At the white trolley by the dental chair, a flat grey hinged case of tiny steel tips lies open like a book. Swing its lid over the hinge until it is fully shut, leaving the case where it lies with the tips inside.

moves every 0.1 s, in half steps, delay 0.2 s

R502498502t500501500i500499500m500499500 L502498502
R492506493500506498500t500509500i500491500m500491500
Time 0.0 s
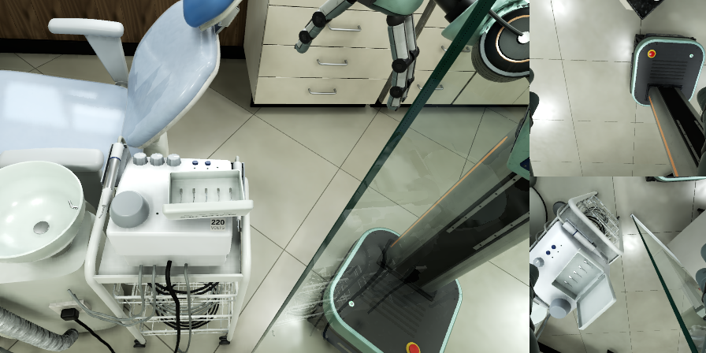C554 R537564344500600500580500440126t500425646i512574647m488574647e546538417 L680592232500600500420500560126t500575645i512426647m488426647e755519254

R477516478500514498500t500512500i500488500m500488500
R460528464501522496500t500511500i500489500m500489500
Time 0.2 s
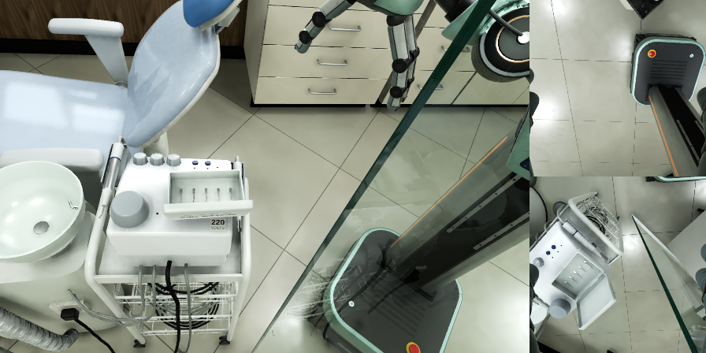C554 R537564344500600500580500440126t500426646i512573647m488573647e546537417 L680592232500600500420500560126t500575645i512426647m488426647e755519254

R449536452501530494500t500508499i500490499m500490499
R443542443499534494500t500507500i500489500m500489500
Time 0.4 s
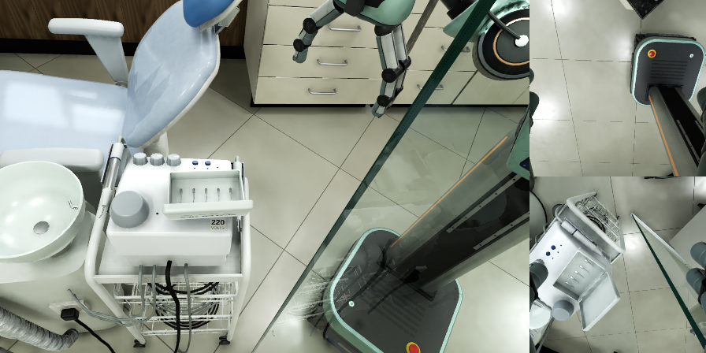C554 R534567341502600500576499435112t500435646i512564647m488564647e547534416 L680592232500600500420500560126t500575645i512426647m488426647e755519254

R441542443499534494500t500506500i500489500m500489500
R439542444499534494500t500506500i500488500m500488500
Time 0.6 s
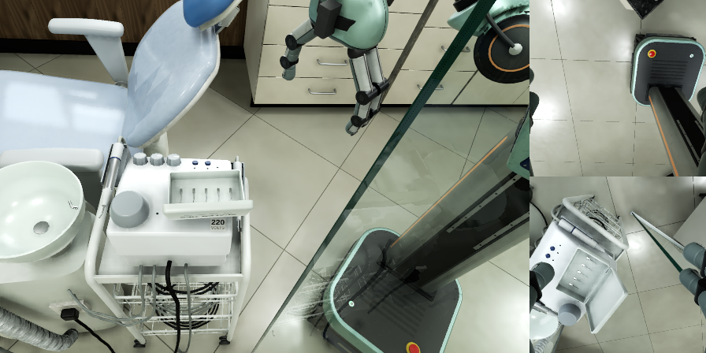C554 R528572336505600501567497426102t500439646i512558647m488558647e549524412 L680592232500600500420500560126t500575645i512426647m488426647e755519254

R441542445499536494500t500507500i500489500m500489500
R441542445499536494500t500508500i500489500m500489500
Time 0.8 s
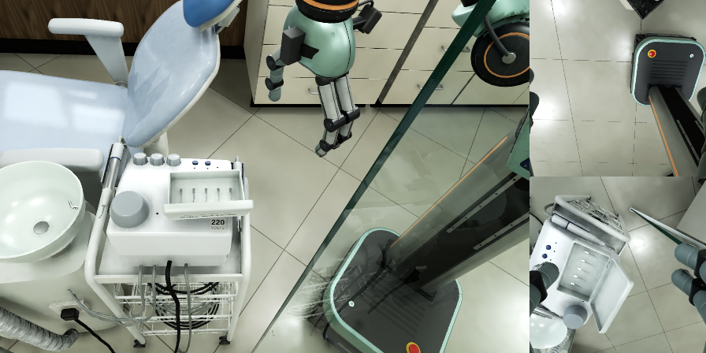C554 R521576329508600500557496418091t500443646i512551647m488551647e550515404 L680592232500600500420500560126t500575645i512426647m488426647e755519254

R441542445499534494500t500508500i500495500m500495500
R444542447499532496500t500508500i500496500m500496500
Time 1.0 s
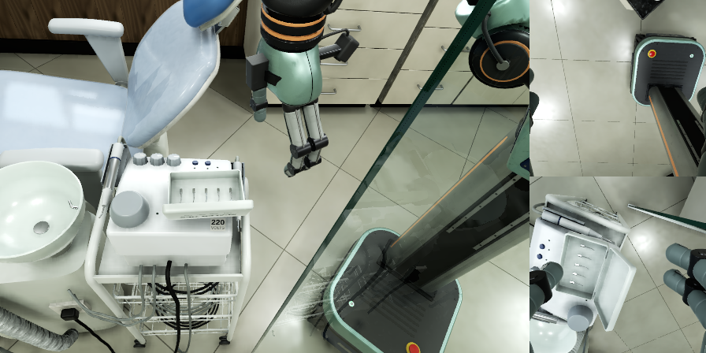C554 R515581323510599499545495411081t500447646i512545647m488545647e548510394 L680592232500600500420500560126t500575645i512426647m488426647e755519254

R446540448497532497500t500509500
R454532459497528497500t500501500i500496500m500496500
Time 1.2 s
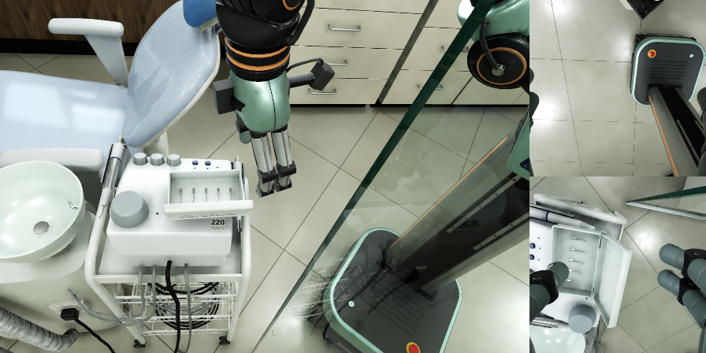C554 R508586317513599498534494406072t500452646i512541647m488541647e546507383 L680592232500600500420500560126t500575645i512426647m488426647e755519254

R465524471499520496500t500509499i500489499m500489499
R480514482500512498500t500502500i500498500m500498500
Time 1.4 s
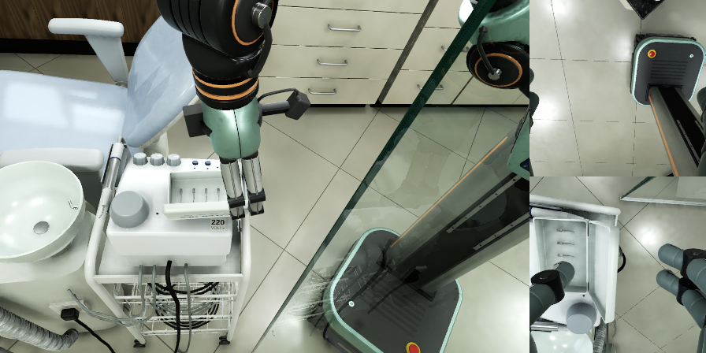C554 R502590311514599496523493403066t500457646i512540647m488540647e544507373 L680592232500600500420500560126t500575645i512426647m488426647e755519254

R492504493498506500500t500512498i500494499m500494499
Rt500499500i500505500m500505500
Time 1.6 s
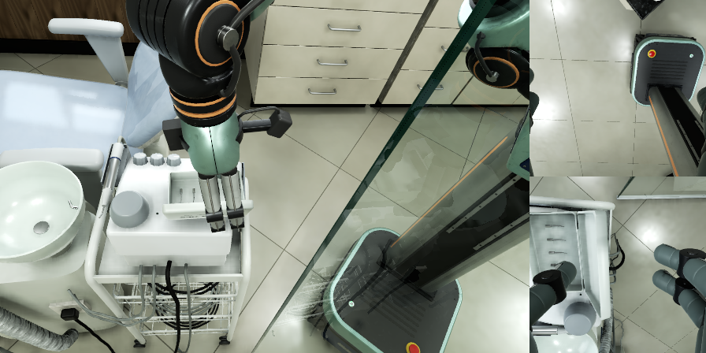C554 R499593308515599496517493402058t500459646i512534646m488534646e542508367 L680592232500600500420500560126t500575645i512426647m488426647e755519254

Ri500505500m500505500
hold
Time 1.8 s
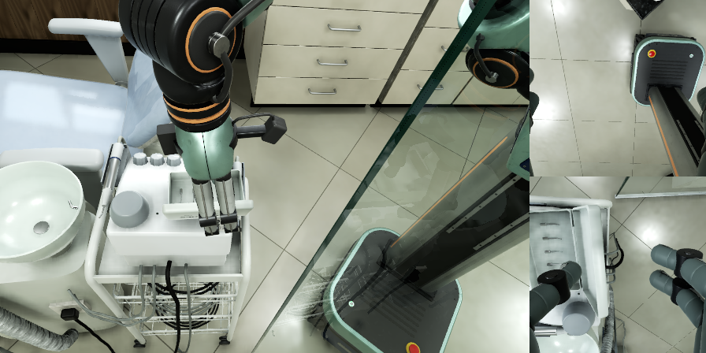C554 R498593308515599495515493401053t500464645i512534646m488534646e542509365 L680592232500600500420500560126t500575645i512426647m488426647e755519254

hold
hold
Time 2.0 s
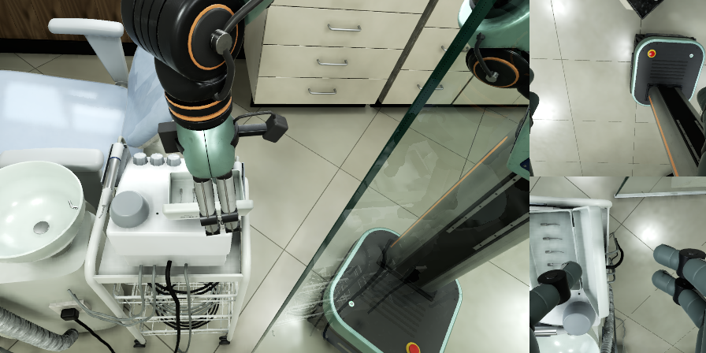C554 R498593308515599495515492401060t500461645i512537646m488537646e542509365 L680592232500600500420500560126t500575645i512426647m488426647e755519254

R503496503
hold
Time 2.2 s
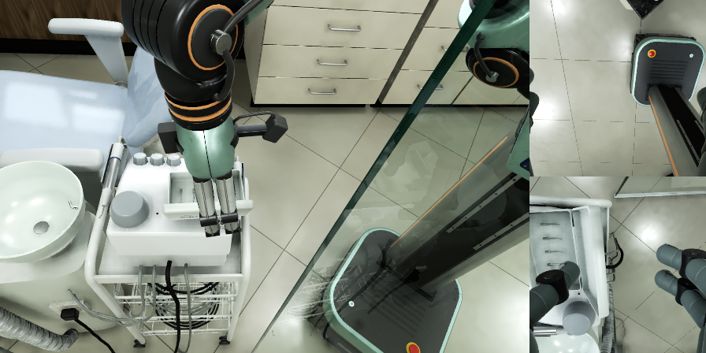C554 R498593308515599495515492401062t500460645i512539646m488539646e542509365 L680592232500600500420500560126t500575645i512426647m488426647e755519254

hold
hold
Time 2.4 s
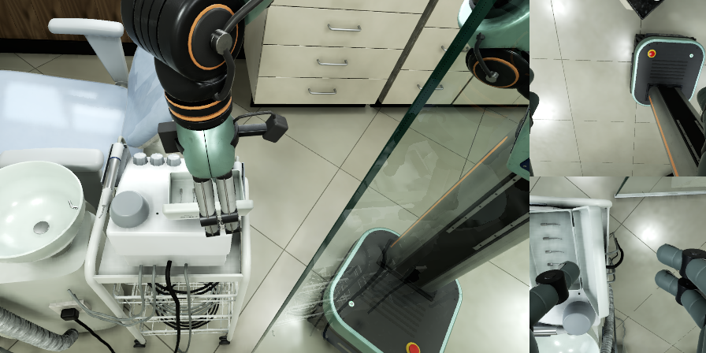C554 R498593308515599495515492401062t500460645i512539646m488539646e542509366 L680592232500600500420500560126t500575645i512426647m488426647e755519254

R500500502t500501500i500499500m500499500
R498506502502500500500t500505500i500495500m500495500
R497514503
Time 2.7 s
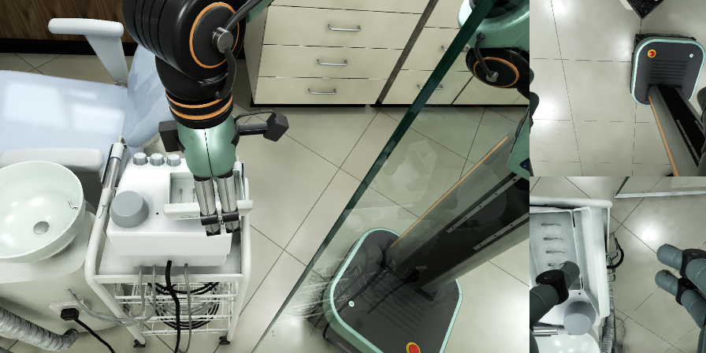C554 R498593308515599495515492401062t500460645i512539646m488539646e542509366 L680592232500600500420500560126t500575645i512426647m488426647e755519254

R495520503504500501500t500505500i500495500m500495500
R491524506506500501500t500505500i500495500m500495500
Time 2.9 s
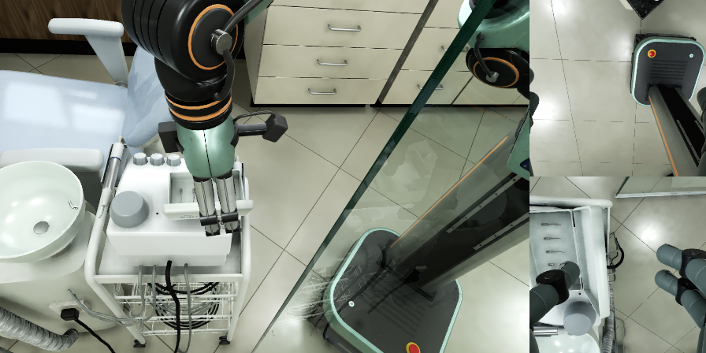C554 R498594308515599495515493401060t500461645i512538646m488538646e542509365 L680592232500600500420500560126t500575645i512426647m488426647e755519254

R491524506506500501500t500505500i500495500m500495500
R491524508504500501500t500505500i500495500m500495500
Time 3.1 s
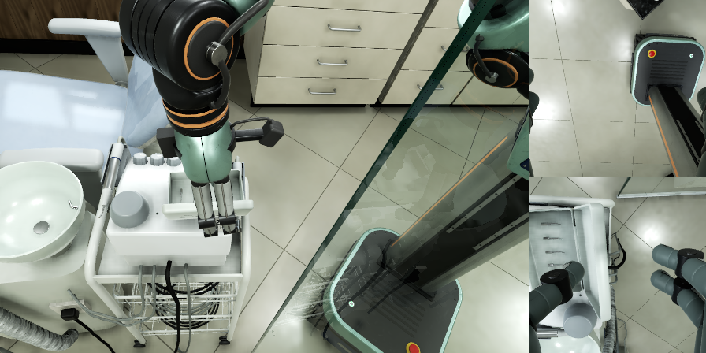C554 R497596309515599497515494401054t500464645i512535647m488535647e541510364 L680592232500600500420500560126t500575645i512426647m488426647e755519254

R491520508504500501500t500505500i500495500m500495500
R493516508504500501500t500505500i500495500m500495500
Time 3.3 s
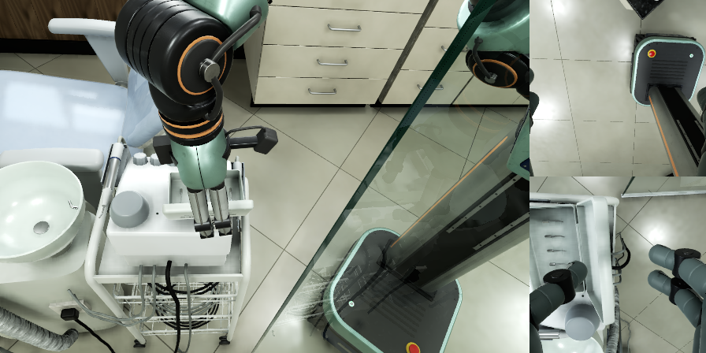C554 R496599309515599499515497401048t500467646i512532647m488532647e540511362 L680592232500600500420500560126t500575645i512426647m488426647e755519254

R495516507504500501500t500505500i500495500m500495500
R495516505t500505500i500495500m500495500
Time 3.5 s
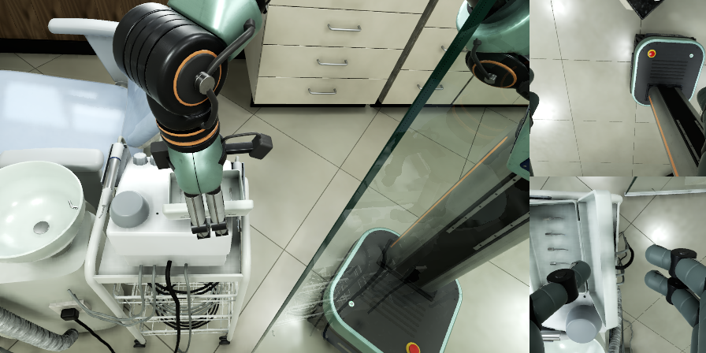C554 R495601310515599501515498401043t500470646i512529647m488529647e539512361 L680592232500600500420500560126t500575645i512426647m488426647e755519254

R495514505502500500500t500505500i500495500m500495500
R495512507504500499500t500505500i500495500m500495500
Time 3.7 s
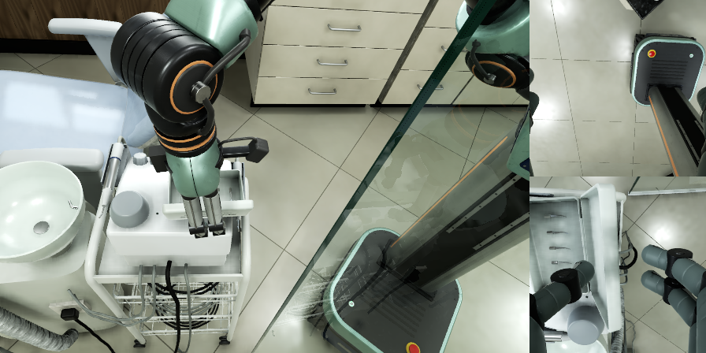C554 R494603311514599502515500401037t500473645i512526647m488526647e539513360 L680592232500600500420500560126t500575645i512426647m488426647e755519254

R497510505t500505500i500495500m500495500
R497508505502500502500t500505500i500495500m500495500
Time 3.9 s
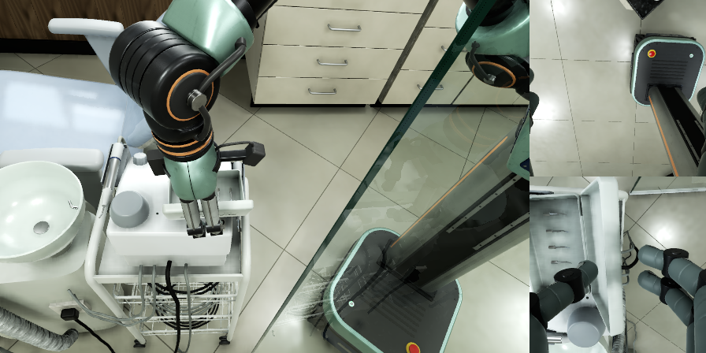C554 R494605311514599503515501401031t500476645i512524647m488524647e538514359 L680592232500600500420500560126t500575645i512426647m488426647e755519254

R499506504t500505500i500495500m500495500
R499506504t500505500i500495500m500495500
